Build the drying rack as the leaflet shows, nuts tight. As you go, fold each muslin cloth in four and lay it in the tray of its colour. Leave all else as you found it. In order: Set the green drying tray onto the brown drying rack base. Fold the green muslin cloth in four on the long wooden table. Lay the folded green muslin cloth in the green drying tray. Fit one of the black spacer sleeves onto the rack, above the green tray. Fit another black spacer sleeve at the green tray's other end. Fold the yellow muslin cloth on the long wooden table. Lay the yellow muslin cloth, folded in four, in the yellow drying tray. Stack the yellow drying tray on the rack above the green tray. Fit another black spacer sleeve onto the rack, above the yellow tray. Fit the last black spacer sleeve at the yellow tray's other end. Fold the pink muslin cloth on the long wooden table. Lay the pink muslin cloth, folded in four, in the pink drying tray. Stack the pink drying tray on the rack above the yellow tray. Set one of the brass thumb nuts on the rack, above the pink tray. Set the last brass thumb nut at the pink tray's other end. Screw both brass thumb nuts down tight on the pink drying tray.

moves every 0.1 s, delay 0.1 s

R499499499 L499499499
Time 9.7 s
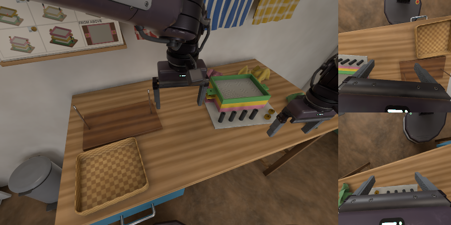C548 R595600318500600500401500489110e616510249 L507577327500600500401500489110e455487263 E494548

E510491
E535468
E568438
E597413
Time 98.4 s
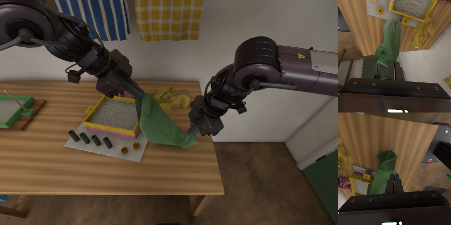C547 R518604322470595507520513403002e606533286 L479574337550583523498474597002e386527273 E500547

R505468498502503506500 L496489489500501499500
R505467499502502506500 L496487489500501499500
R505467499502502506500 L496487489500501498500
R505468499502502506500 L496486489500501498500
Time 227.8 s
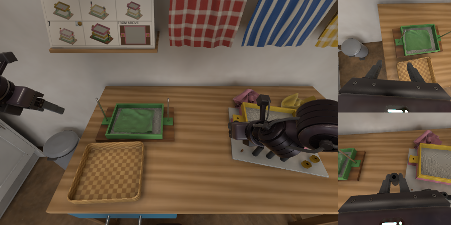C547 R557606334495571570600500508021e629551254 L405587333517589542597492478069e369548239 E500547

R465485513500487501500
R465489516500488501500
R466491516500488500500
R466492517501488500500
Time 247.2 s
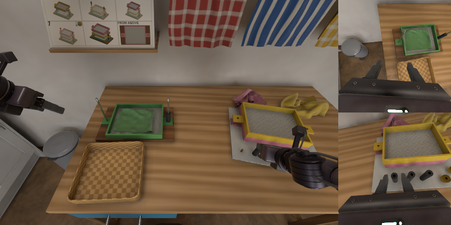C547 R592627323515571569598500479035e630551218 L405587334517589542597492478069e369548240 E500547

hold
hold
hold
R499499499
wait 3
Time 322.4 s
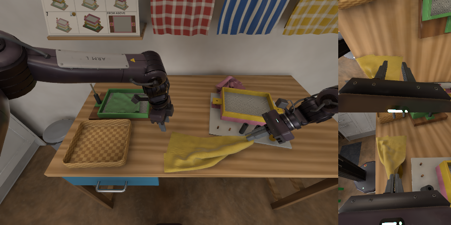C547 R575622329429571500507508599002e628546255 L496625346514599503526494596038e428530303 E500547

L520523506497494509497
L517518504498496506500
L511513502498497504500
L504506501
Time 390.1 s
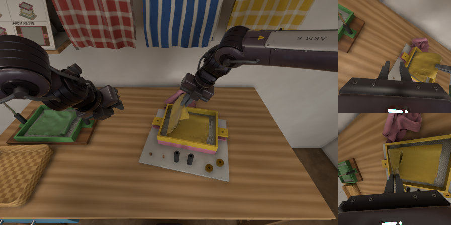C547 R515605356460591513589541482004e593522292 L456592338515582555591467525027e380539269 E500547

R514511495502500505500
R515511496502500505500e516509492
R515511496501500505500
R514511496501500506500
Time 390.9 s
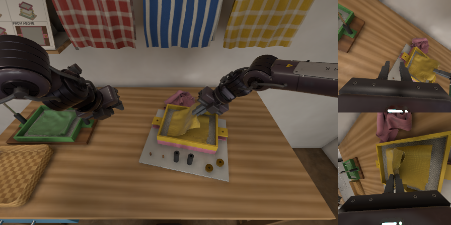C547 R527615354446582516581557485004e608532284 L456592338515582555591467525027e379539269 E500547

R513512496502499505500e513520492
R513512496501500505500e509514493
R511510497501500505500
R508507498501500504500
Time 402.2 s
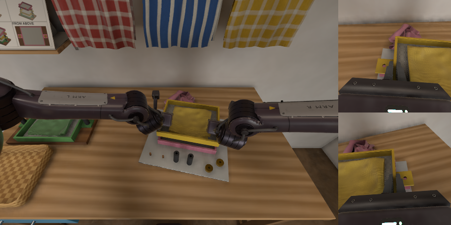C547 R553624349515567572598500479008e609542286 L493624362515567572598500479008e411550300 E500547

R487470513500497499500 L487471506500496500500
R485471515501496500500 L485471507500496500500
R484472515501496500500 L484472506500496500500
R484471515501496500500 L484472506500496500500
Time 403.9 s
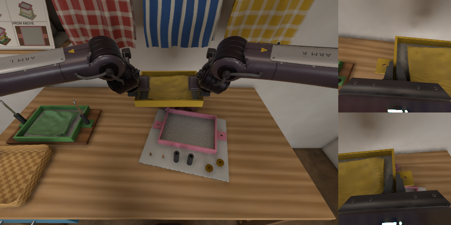C547 R530594374500567574600500500008e597530292 L469594374500567574600500500008e402536293 E500547

R499499499500500500500 B499504500
B499510500
R498499498 B498517500
B496525500
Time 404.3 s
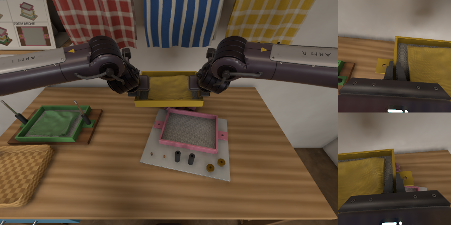C547 R530594374500567574600500500008e596530292 L469594374500568574600500500008e402536293 E500547

B495532500
B494538500
B493543500
B493548500
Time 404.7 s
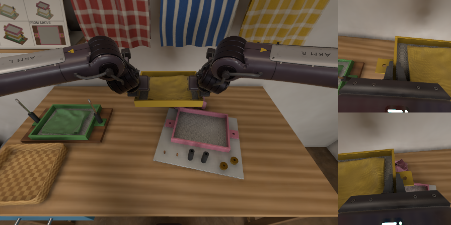C547 R530594374500567574600500500008e599530293 L469594374500568574600500500008e404536293 E500547

B492553500
B491557500
B491561500
B491563501
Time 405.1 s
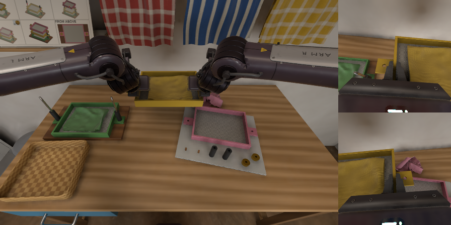C547 R530594374500567574600500500008e600530293 L469594374500568574600500500008e405536293 E500547

B490565501
B490566500
B490567500
B490567500
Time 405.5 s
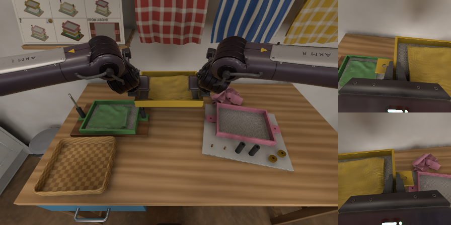C547 R530594374500567574600500500008e600530293 L469594374500568574600500500008e406536293 E500547

B490566500
B491563500
B491560500
B491557500
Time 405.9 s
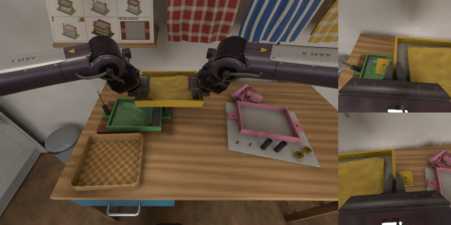C547 R531594374500567574600500500008e601530293 L470594374500567574600500500008e406536293 E500547

B492554500
B493549501
B493543501
B494537500
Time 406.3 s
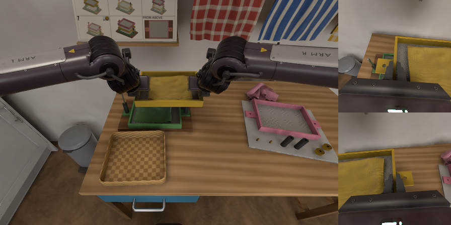C547 R531594374500567574600500500008e597530293 L469594374500567574600500500008e402536293 E500547

B495531500
B496524500
B497518500
B499511500
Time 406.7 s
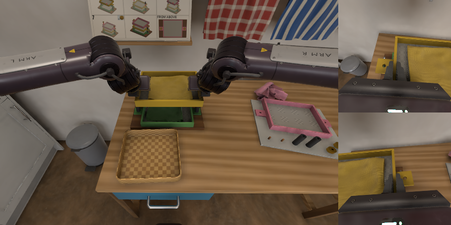C547 R531594374500567574600500500008e599530293 L470594374500568574600500500008e404536293 E500547

hold
hold
hold
hold
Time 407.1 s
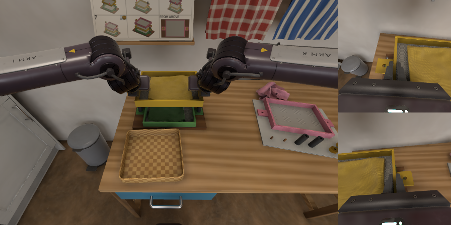C547 R531594374500567574600500500008e597530292 L470594374500568574600500500008e402536293 E500547

hold
hold
hold
hold
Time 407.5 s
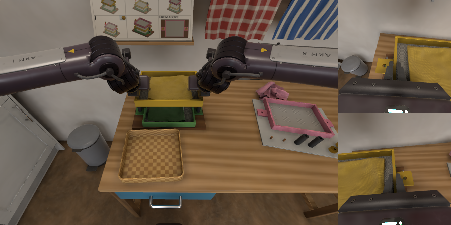C547 R530594374500567574600500500008e597530292 L469594374500568574600500500008e402536293 E500547

hold
R501499501 L501499501
R500500504 L500500504
R500501507 L500501508
R501501509 L501501510
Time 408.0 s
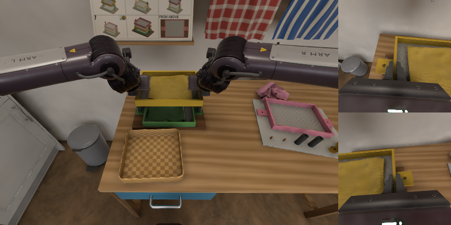C547 R530594375500567574600500500008e596530293 L469594375500568574600500500008e402536293 E500547

R501501510 L501501511500500500500
R501501511 L501501512
R501502510 L501503510
R500504508500501500500 L500504508
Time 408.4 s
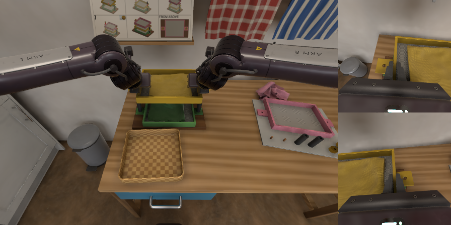C547 R531595380500567574600500500008e595531294 L470595380500568574600500500008e404537294 E500547

R500505505 L500505505
R500504502 L500504503
hold
R500499499 L500499499
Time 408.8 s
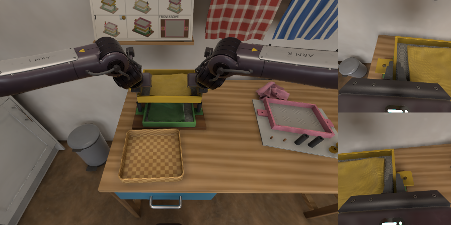C547 R531597383501568574600500499008e594532295 L470597383500568573600500500008e405539295 E500547

hold
hold
R500500499 L500500499
hold
R500501499 L500501499
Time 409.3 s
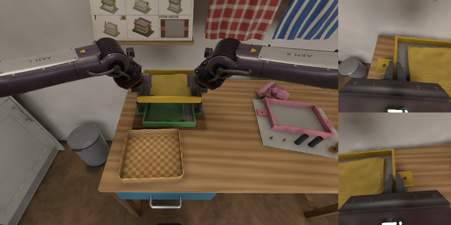C547 R531598383501567574600500499008e594533295 L470598384500568574600500500008e405539295 E500547

R500501499 L500501499
R500502499 L500502499
R500502499 L500502499
R500503499 L500503499
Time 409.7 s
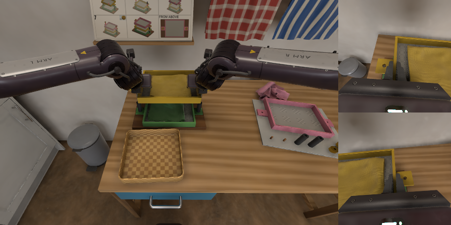C547 R531599384501567574600500499008e594533295 L470599384500568574600500500008e405539295 E500547

R500502499 L500502499
R500502498 L500502498
R500502498 L500502498
hold
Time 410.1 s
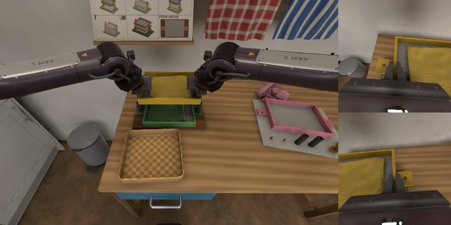C547 R531600384501567574600500499008e594534296 L470600384500568574600500500008e405540296 E500547

R500500499 L500500499
hold
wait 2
R500499498 L500500498
R500500498
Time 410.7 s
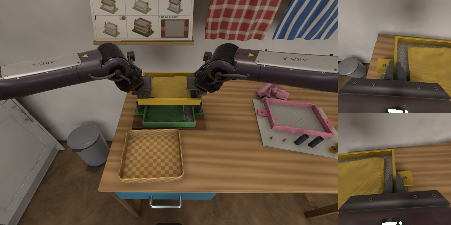C547 R531601384501567574600500499008e594534296 L470601384500568574600500500008e405540296 E500547

R500501498 L500501499
hold
hold
R499499499
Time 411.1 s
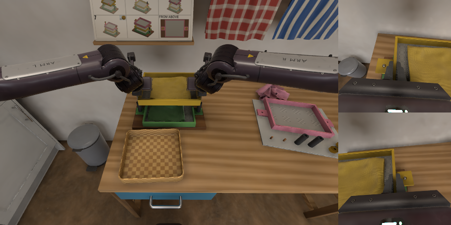C547 R531602383501567574600500499008e594534296 L470602384500568574600500499008e405541296 E500547

hold
L500499498
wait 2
R500500498 L500500499
R500501498 L500501499
R500501499 L500501499
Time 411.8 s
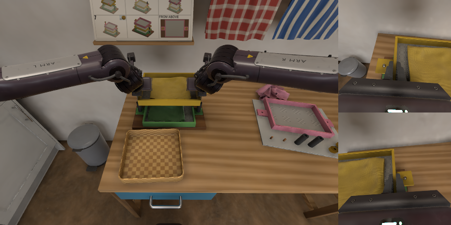C547 R531602383501567574600500499008e593534296 L470602384500568574600500500008e405541296 E500547

R500501499 L500501499
R500501498 L500501498
R500501498 L500501498
hold
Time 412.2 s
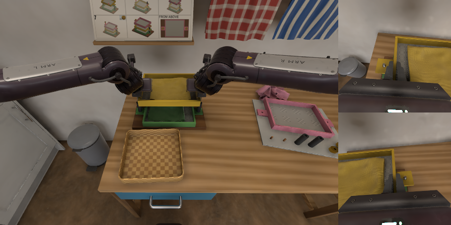C547 R531603383501567574600500499008e593535296 L470603384500568574600500500008e405541296 E500547

hold
R500499499
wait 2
R500500499 L500500499
R500502499 L500501499
R500503498 L500503499
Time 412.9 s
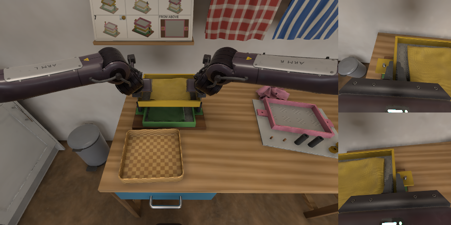C547 R531604384501567574600500499008e593535296 L470604384500568574600500500008e405541296 E500547

R501504498 L501504499
R500503498 L500503498
R500502499 L500502498
hold
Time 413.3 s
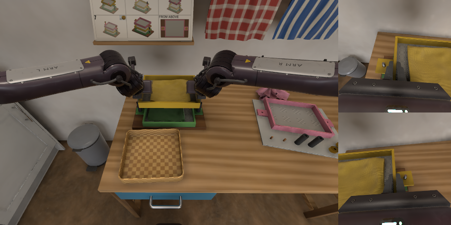C547 R531606383501567574600500499008e593536296 L470606384500568574600500500008e405542296 E500547

hold
hold
R500502498 L500502499
R500505498 L500506499
R500509499 L500509499
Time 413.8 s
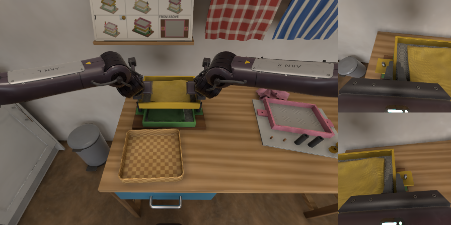C547 R531607383501567574600500499008e593537296 L470607384500568574600500500008e405543296 E500547

R500512499 L499511498
R500514498 L500514498
R500514498e496505503 L500515499
R500514499e494503504 L500514499
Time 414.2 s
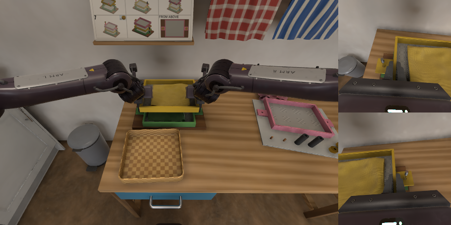C547 R531613383501567574600500499008e593539297 L470613384500568574600500500008e405545296 E500547

R500513499e496506503 L499512498
R500510498 L500510498
R501506498 L500506499
R500502499 L500502499
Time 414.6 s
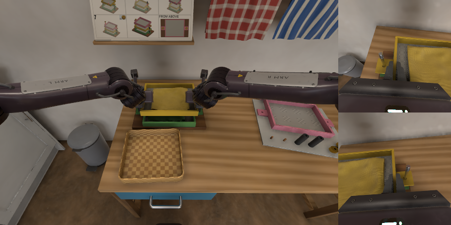C547 R531618383501567574600500499008e592541298 L470618384500568574600500500008e405548297 E500547

hold
hold
R500500498 L500499498
L500500498
R500501499 L500501499
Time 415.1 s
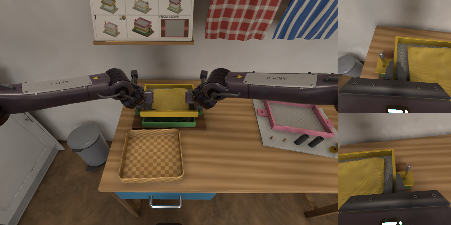C547 R531619383501567574600500499008e592541298 L470619384500568574600500500008e405548297 E500547

R500501499 L500501499
R500501499 L500501499
R500501498 L500501498
R500501498 L500501498
